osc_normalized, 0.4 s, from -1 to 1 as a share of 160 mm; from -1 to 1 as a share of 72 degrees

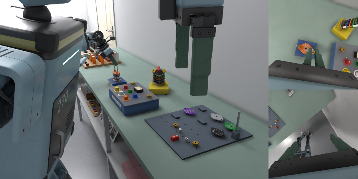R 397 -312 441, 0 0 -100, 0 -100 0, 110. L 164 765 164, 46 20 -86, 41 -91 0, 11. Base. Camera 325 -639 547, -3 93 -37, 100 2 -4

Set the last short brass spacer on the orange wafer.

[0.000, 0.000, 0.000, 0.000, 0.000, 0.000, -1.00, 0.043, 0.020, -0.010, 0.000, 0.000, 0.000, 0.85, 0.000, 0.000, 0.000]
